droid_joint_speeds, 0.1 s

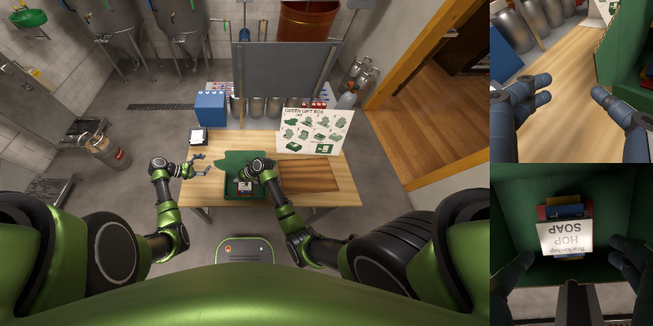R joints -21 2 93 38 -80 109, 448 -10 92, 0 0 -100, 0 -100 0, 88, tips 0 -53 145, 12 52 147, -12 52 147. L joints 25 5 84 55 -110 -14, 548 213 173, 65 -64 -41, -76 -55 -34, 46, tips 0 32 146, 12 -31 147, -12 -31 146. Torso joints 758. Base. Camera 100 1 947, 50 0 -87, -1 -100 0

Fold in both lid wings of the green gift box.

[0.00, 0.00, 0.00, 0.00, 0.00, 0.00, 0.30, 0.000, 0.000, 0.000, 0.000, 0.000, 0.000, 0.000, 0.000, 0.000, 0.00, 0.00, 0.00, 0.00, 0.00, 0.00, 0.64, 0.000, 0.000, 0.000, 0.000, 0.000, 0.000, 0.000, 0.000, 0.000, 0.000, 0.000, 0.000, 0.00]
